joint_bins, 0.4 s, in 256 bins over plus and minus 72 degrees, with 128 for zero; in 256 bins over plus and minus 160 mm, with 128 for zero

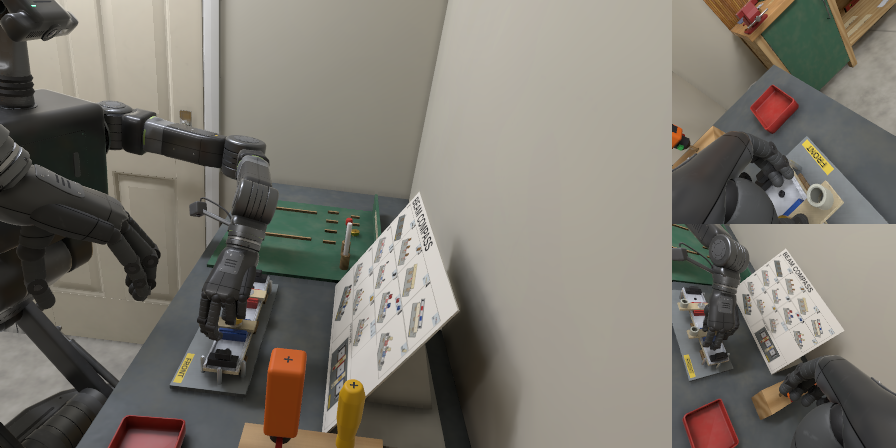R joints 109 57 -69 72 108 -92 -28, 518 -351 312, 0 0 -100, 64 77 0, 64, tips 14 7 124, 21 86 126, 4 87 126, -13 87 122, -27 89 109. L joints 88 13 -83 75 99 -60 -27, 507 -87 74, 0 0 -100, -9 100 0, 36, tips 18 -20 125, 24 -71 125, 6 -71 125, -10 -40 66, -22 -40 59. Torso joints 264. Base. Camera 846 -651 593, -23 87 -43, 94 31 11

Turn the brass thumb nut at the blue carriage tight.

128 128 128 128 128 128 128 170 128 128 128 128 128 128 128 128 128 128 128 128 128 128 128 128 128 129 125 129 127 125 100 126 127 128 128 128 128 128 128 128 128 128 128 128 128 128 128 128 128 128
